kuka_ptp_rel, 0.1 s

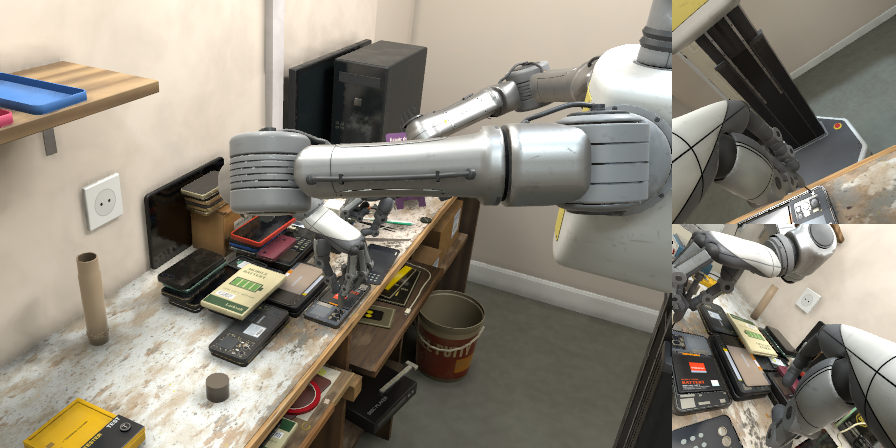R joints 44 65 -65 121 -157 26 -129, 529 -111 88, 30 30 -91, 64 64 42, 12, tips 16 31 122, 18 71 124, 7 47 80, -11 44 71. L joints 77 35 -98 78 -54 86 54, 469 83 80, -11 3 -99, 99 10 -10, 0, tips 17 -43 133, 26 -59 136, 6 -60 135, -11 -72 132. Torso joints 715. Camera 80 967 710, 37 -81 -46, -90 -44 5

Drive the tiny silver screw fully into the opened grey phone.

R: GRIP(11.7)
L: PTP_REL {A1 0.28, A2 -0.57, A3 -0.22, A4 -0.33, A5 -0.46, A6 0.83, A7 -1.19}
L: GRIP(0.0)
